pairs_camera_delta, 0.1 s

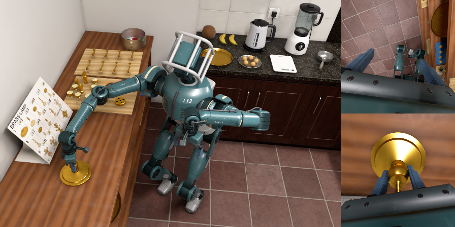R -497 269 1643, -4 73 68, 19 68 -71, 45. L 74 162 1417, -4 73 68, -82 -42 39, 110. Base. Camera 1407, 4 -73 -68

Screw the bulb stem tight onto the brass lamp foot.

R: rotation rx=-1.2 ry=+20.1 rz=+18.8 grip=-5 | L: position x=+0 y=+0 z=+0 | base forward=+0 left=+0 turn_left=+0.0
